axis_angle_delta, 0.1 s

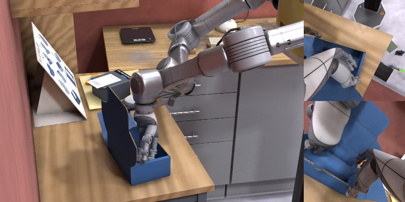R 684 -6 68, 18 2 -98, 97 13 18, 94, tips 10 -3 134, 25 104 135, 7 111 133, -11 100 131. L 688 186 74, 35 62 -70, 34 61 71, 27, tips 15 -29 134, 25 -73 135, 7 -72 135, -11 -73 131. Base. Camera 985 1333 911, -23 -85 -47, -96 27 -1

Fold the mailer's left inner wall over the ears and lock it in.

right position: 0.0 -0.1 -0.9; rotation: -0.07 1.00 -0.05 2.0; gripper: 9.1; thumb: 0.0 0.0 0.0; index: 0.0 0.0 0.0; middle: 0.0 -0.5 0.2; ring: 0.0 0.1 0.0
left position: 0.3 0.3 -0.4; rotation: -0.17 0.13 0.98 3.6; gripper: 3.1; thumb: 0.0 0.2 0.1; index: 0.1 -0.2 0.0; middle: 0.0 -0.2 0.0; ring: 0.0 -0.2 0.0
base: 0.0 0.0 0.0
